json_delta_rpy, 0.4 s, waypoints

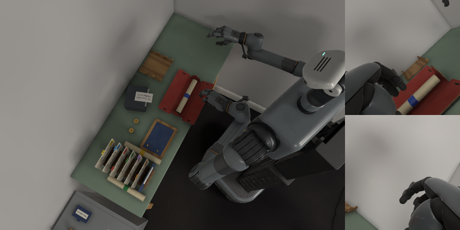R 601 -173 939, 64 41 -65, 54 36 76, 44, tips 17 5 121, 27 88 122, 6 44 75, -13 41 66. L 376 72 901, 38 12 -91, -90 -18 -40, 60, tips 16 -8 124, 27 -85 125, 6 -85 125, -13 -40 66. Base. Camera 100 537 2267, 23 -19 -95, -66 -75 -1

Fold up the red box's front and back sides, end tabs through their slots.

{"right": {"position": {"x": 0.2, "y": 0.0, "z": -0.2}, "thumb": {"thumb_x": 0.1, "thumb_y": -0.3, "thumb_z": 0.0}, "index": {"index_x": 0.1, "index_y": 0.0, "index_z": 0.0}, "middle": {"middle_x": 0.0, "middle_y": 0.0, "middle_z": 0.1}, "ring": {"ring_x": -0.2, "ring_y": 0.1, "ring_z": -0.5}}, "left": {"position": {"x": -12.7, "y": 3.6, "z": -7.4}, "rotation": {"roll": -1.4, "pitch": -2.3, "yaw": -1.3}, "grip": 0.63, "thumb": {"thumb_x": 0.1, "thumb_y": -0.4, "thumb_z": 0.0}, "index": {"index_x": 0.2, "index_y": 0.0, "index_z": 0.0}, "middle": {"middle_x": 0.0, "middle_y": -0.2, "middle_z": 0.0}, "ring": {"ring_x": -0.2, "ring_y": -0.2, "ring_z": -0.3}}}
